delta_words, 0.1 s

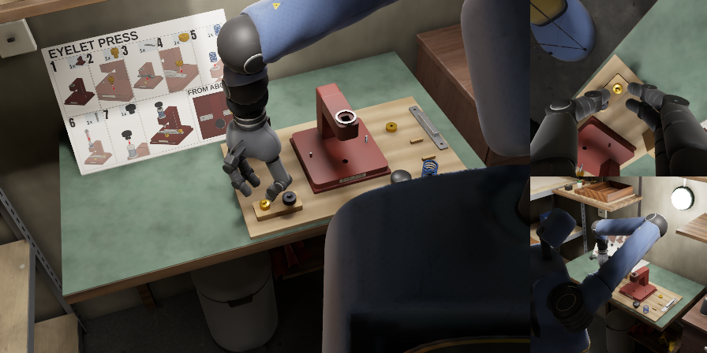R -86 840 778, 0 100 -1, -83 1 56, 26, tips 0 -26 176, 15 23 178, -15 23 178. Base. Camera 932, -7 72 69, 100 9 0

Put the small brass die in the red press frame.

R right 6 down 11 away 4 cw 2 close 1t500500500i500500500m500500500
